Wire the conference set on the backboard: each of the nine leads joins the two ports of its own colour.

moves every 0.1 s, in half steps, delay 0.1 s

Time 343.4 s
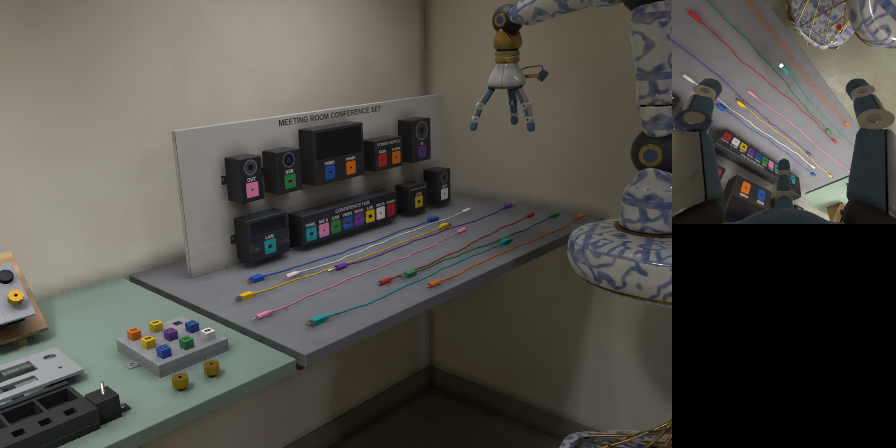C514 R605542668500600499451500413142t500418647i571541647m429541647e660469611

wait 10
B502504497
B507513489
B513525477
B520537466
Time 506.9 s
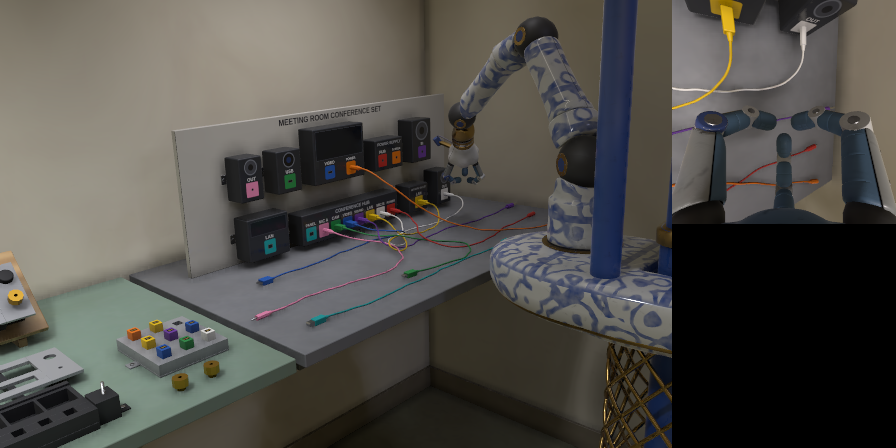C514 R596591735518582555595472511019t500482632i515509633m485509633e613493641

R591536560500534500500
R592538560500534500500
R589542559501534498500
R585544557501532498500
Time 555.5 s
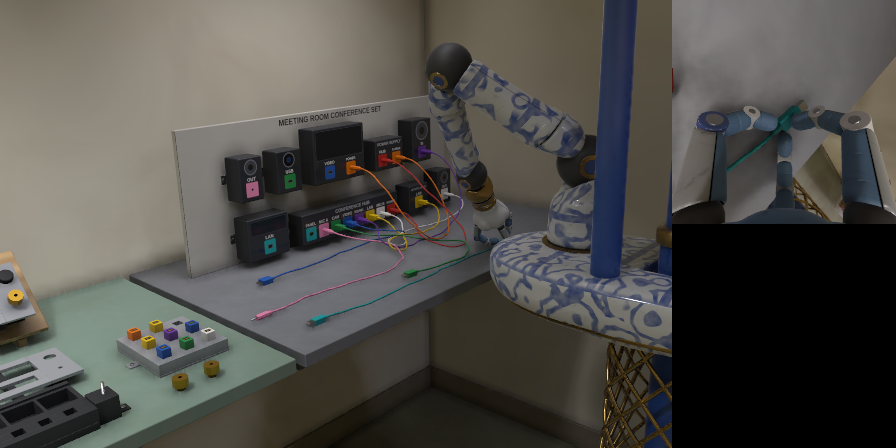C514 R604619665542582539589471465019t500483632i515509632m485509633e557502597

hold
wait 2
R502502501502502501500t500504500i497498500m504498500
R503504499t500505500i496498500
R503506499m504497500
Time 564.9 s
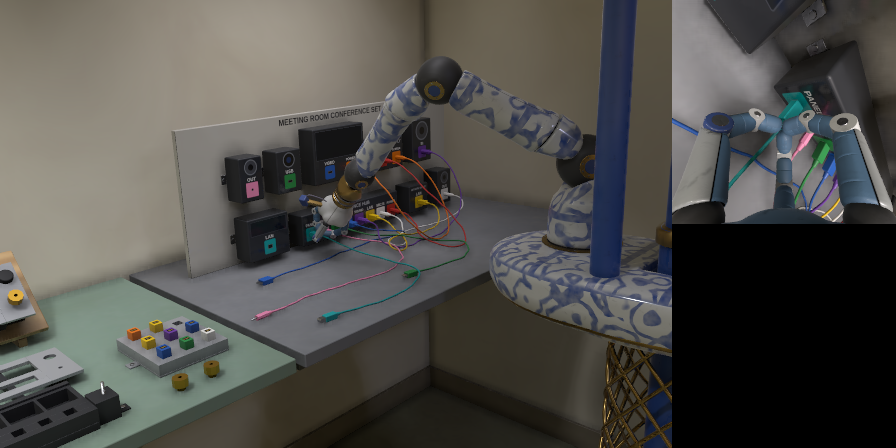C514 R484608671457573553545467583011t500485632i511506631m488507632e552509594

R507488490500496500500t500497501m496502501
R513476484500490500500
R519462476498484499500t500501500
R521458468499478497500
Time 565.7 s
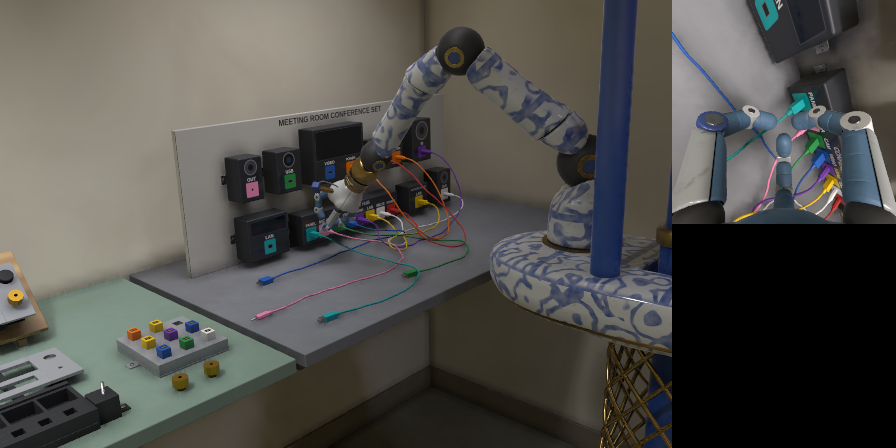C514 R487598659446575538518466592020t500482633i515509633m484509633e565493599

R483492459497462496500
R479496459497462496500
R476500460497462496500
R476504460499462497500e551526613
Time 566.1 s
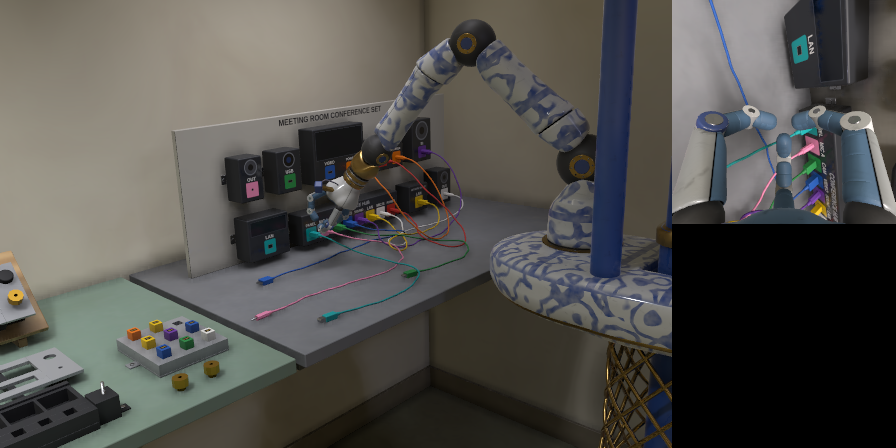C514 R483597649440577522492467594020t500482633i515509633m484509633e573492614

R472502463498462499500e553546626
R469500465498462499500e551564627
R469500465498462499500e538576611
R469504465498462499500
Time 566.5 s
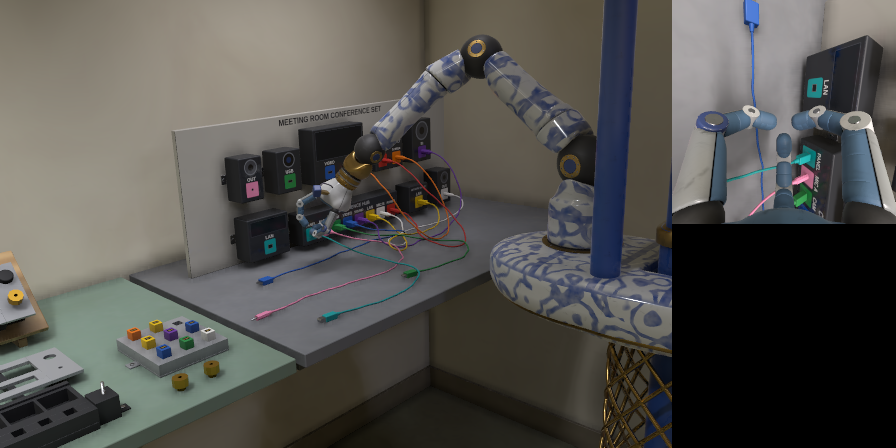C514 R477598641438579506466467588020t500482633i515509633m484509633e582503637

R469506465498462499500
R469510465498464499500
R470512463499464497500
R470514463499462497500
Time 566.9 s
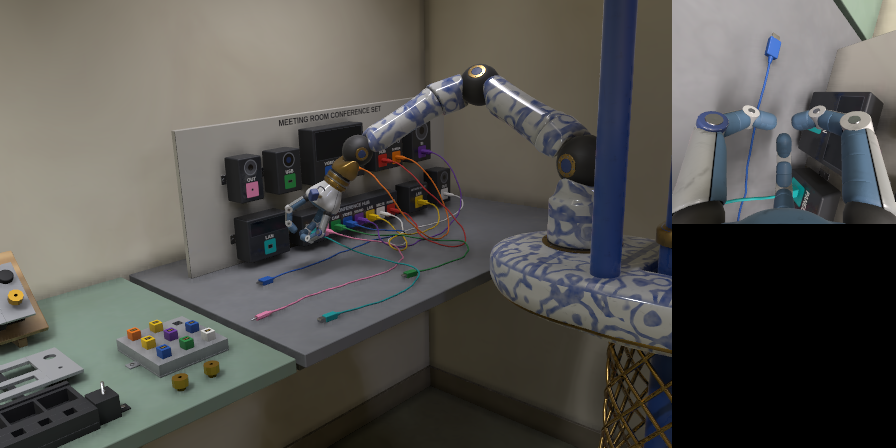C514 R470599633441580489443468576020t500482633i515509633m484509633e582519648

R470514463499462497500
R469516465499462497500
R470520463499462497500
R470526466499462497500
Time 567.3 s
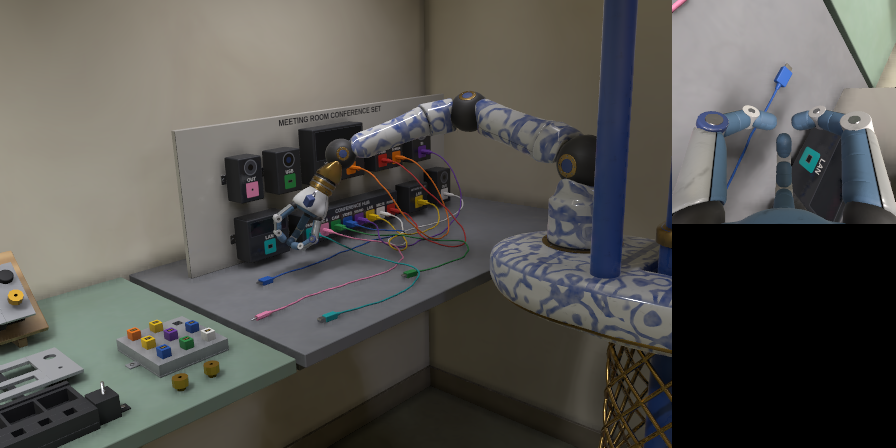C514 R464602625448581473424471558020t500482633i515509633m484509633e575535649

R475530471501468498500
R480532478503472499500
R486532484503478499500
R491530491501486498500
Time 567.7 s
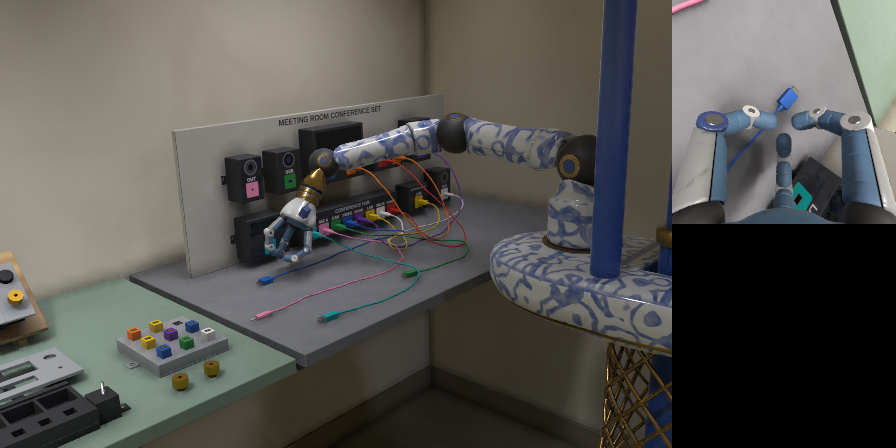C514 R460609620456582463413471540020t500482633i515509633m484509633e567545645

R496516495500494500500
R499506497500498500500
hold
hold
hold
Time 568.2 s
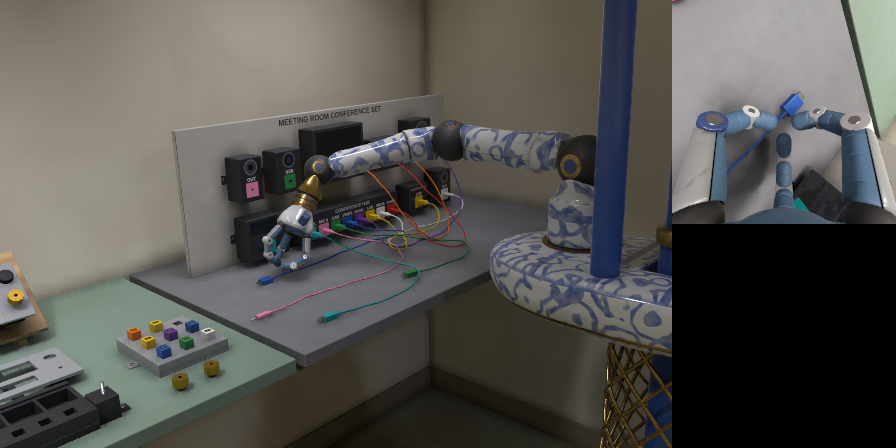C514 R459611619457582462412472537020t500482633i515509633m484509633e566547644

R496500500500498500500
R492504498500496500500
R491506495500494500500
R492506494
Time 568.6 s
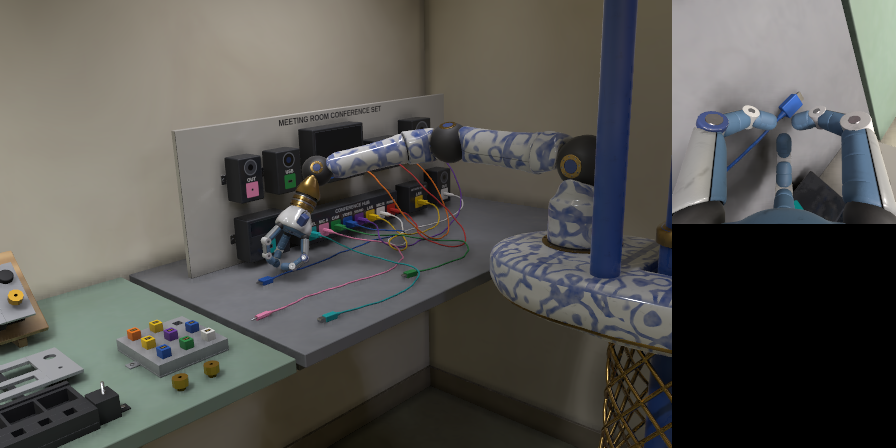C514 R458612619458582460411472535020t500482633i515509633m484509633e564548642

R493506496500496500500
R493506496502496501500
R491506495502494501500
R491506495
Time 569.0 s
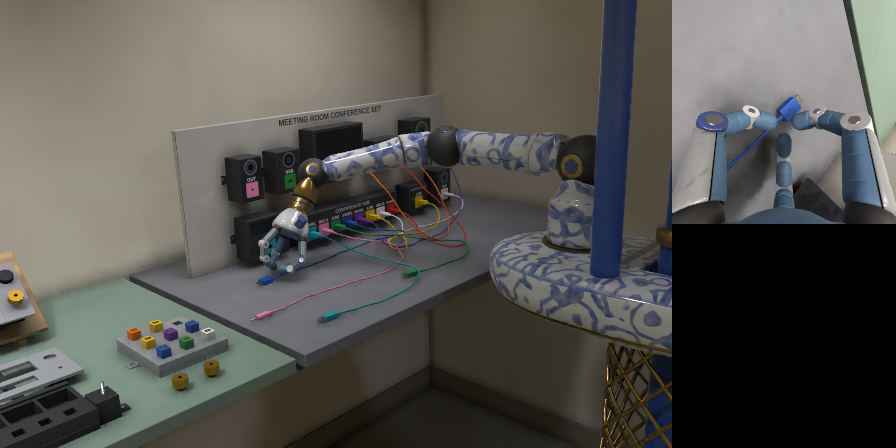C514 R456613618459582460410471532020t500482633i515509633m484509633e562550640

R493506496500496500500
R495508497500496500500
R493508496
R493508496500498500500
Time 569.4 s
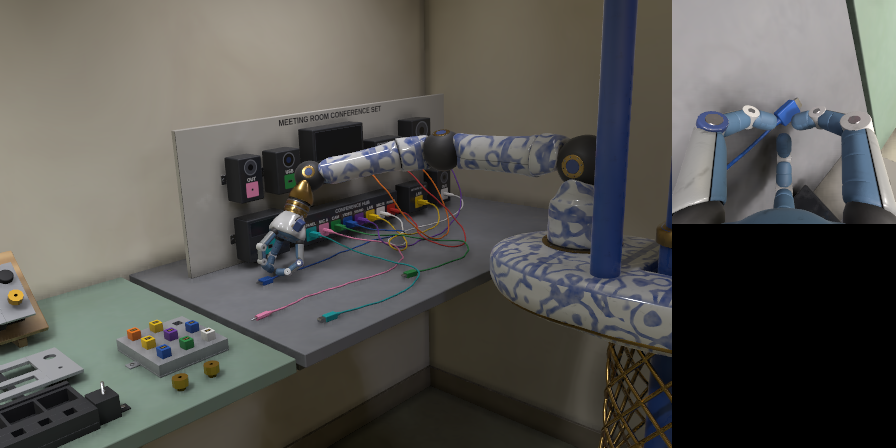C514 R455615617461582458409471530020t500482633i515509633m484509633e560552638

R496508498
R497510496
R499510497
R499510497
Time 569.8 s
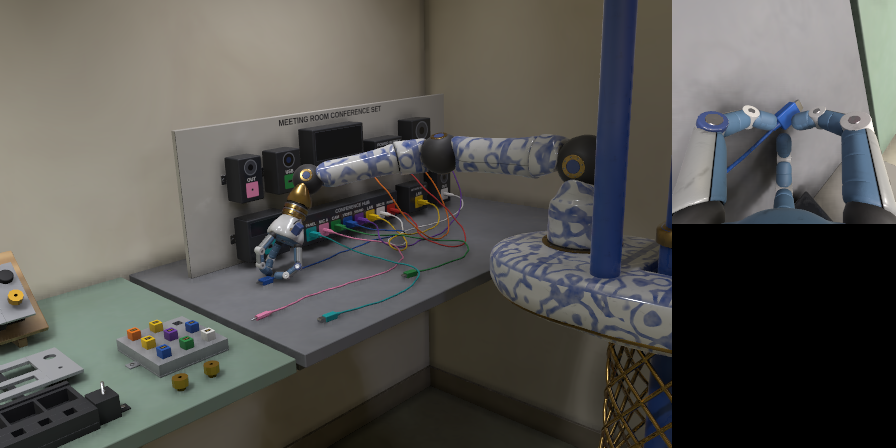C514 R454617616461582458409471529020t500482633i515509633m484509633e558554637

R500512500
R500512500
R500500500
hold
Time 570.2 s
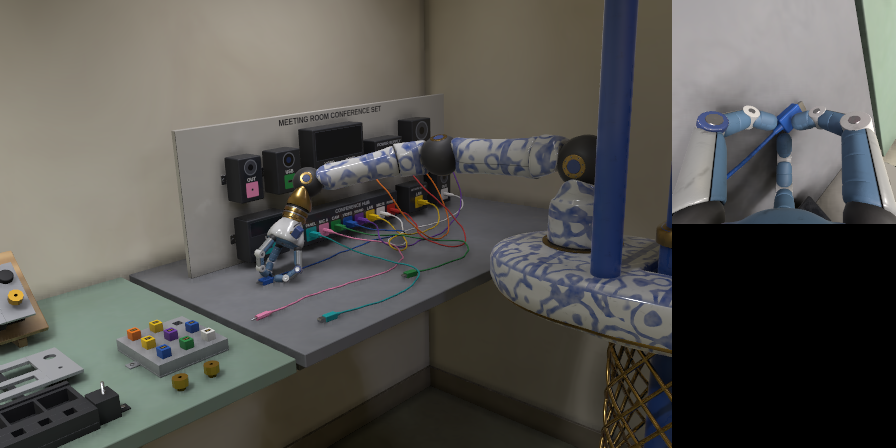C514 R454618616461582458409471529019t500483632i515509633m485509633e558554636

Rm500499500
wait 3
Ri499499500
R498502499t500505500i496497500m504497500
R499506497
R499508497t500505500i495497500m504498500
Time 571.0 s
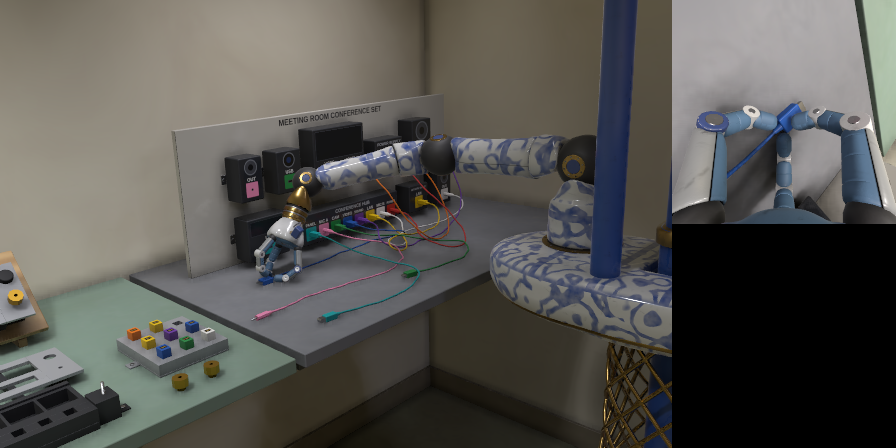C514 R454618616461582458409471529015t500485633i514508633m486508633e558554636

R500508500t500502500i498499500m504497500
Rt500499500i499499500m504497500
Rm505497500
Rt500503498i495497497m504498497
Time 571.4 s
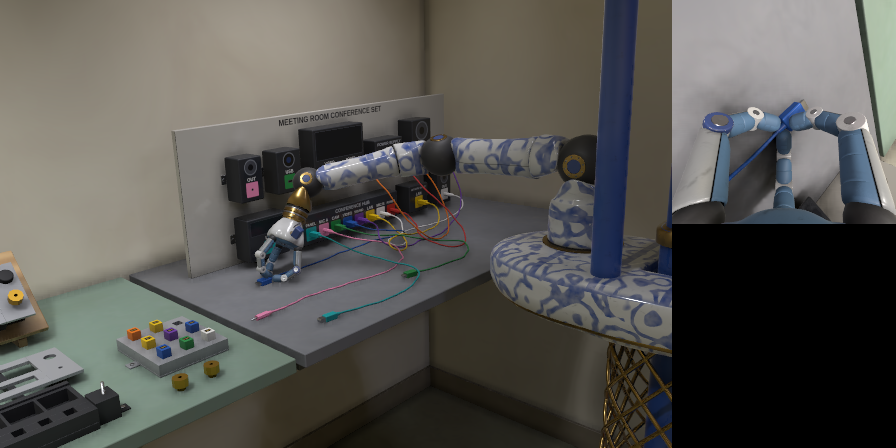C514 R454618616460582458409471529011t500487633i514507633m490506633e558554636

Rt500504498i493497496m504498496
hold
hold
R501500498
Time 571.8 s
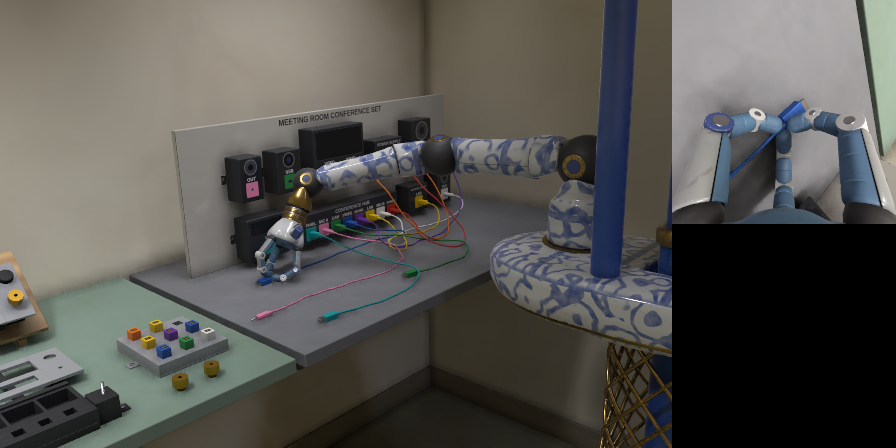C514 R454618616460582458409471529007t500489632i511506630m491505632e558554636

R504492497
R507482499
R512474504t500503498i497498499m505498497
R514472503t500504498i497498499m505497497
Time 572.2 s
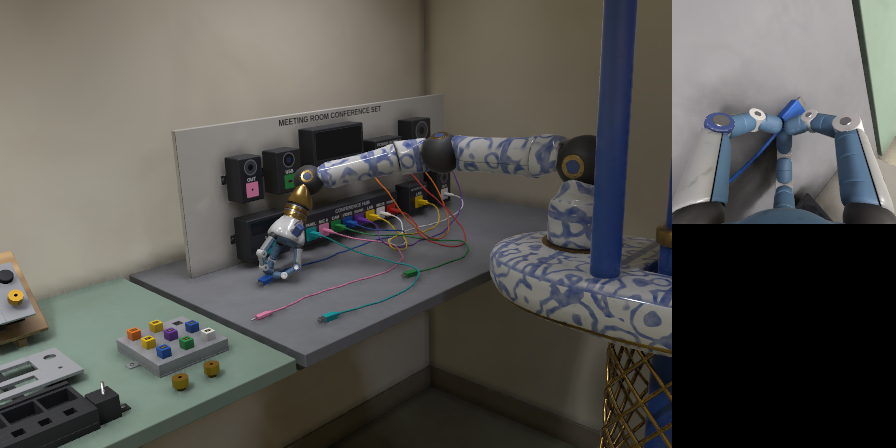C514 R455615616461582458409471529004t500489632i507504629m491506632e560552638

R514472503i497498499m506496496
R512476504t500505497i496498498m506495495
R510482503t500506497i496498498m507494495
R506490501t500506496i495498497m508494494
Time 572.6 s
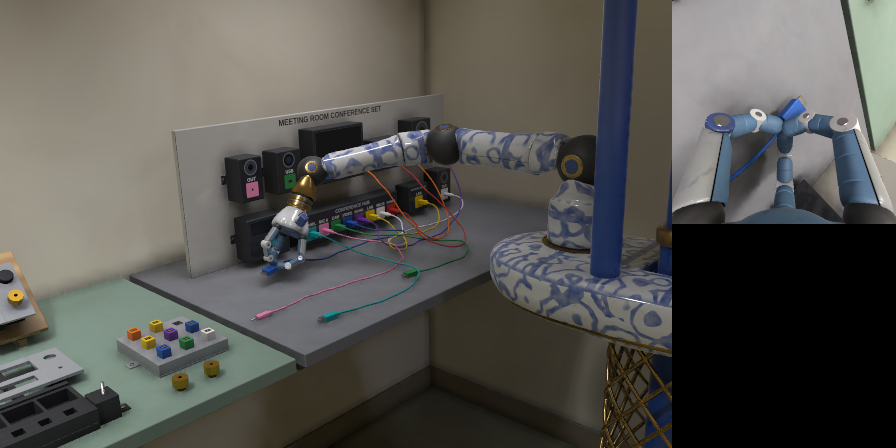C514 R458611617461582458409471529002t500490632i506503629m492506632e563548641

Rt500507496i495497497m509494493
Rt500508495i494497496m510493492
hold
Rt500509494i493496495m511492491
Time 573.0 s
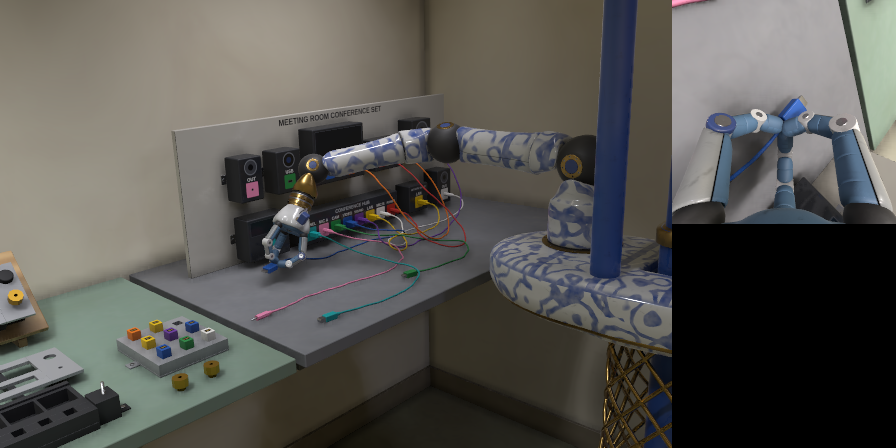C514 R458610617461582458409471529002t500490632i505503629m492506632e563548641

R502496501i492495495m512491490
R506478506500504500500
R511456513499512502500
R523436526499522502500
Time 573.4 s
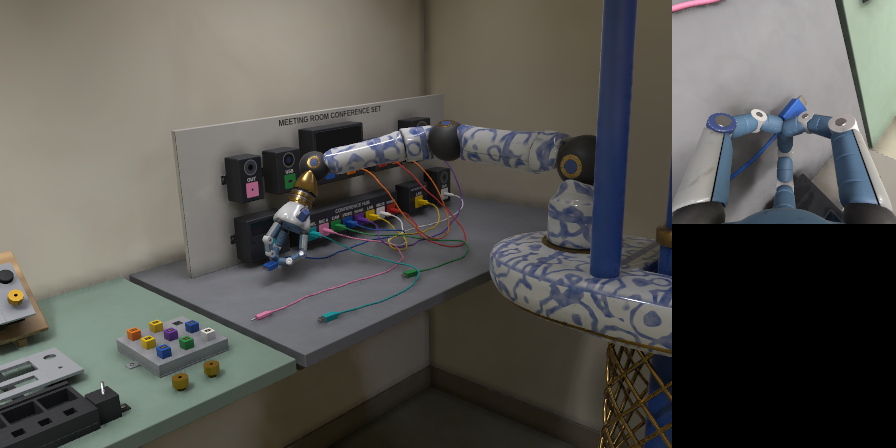C514 R459606618459582460410471533001t500490633i505503629m492506633e565544643

R535430537499532502500e561434539
R544440541499536502500e570436539
R545458542496538503500e570436530
R545468542496538503500e565432519
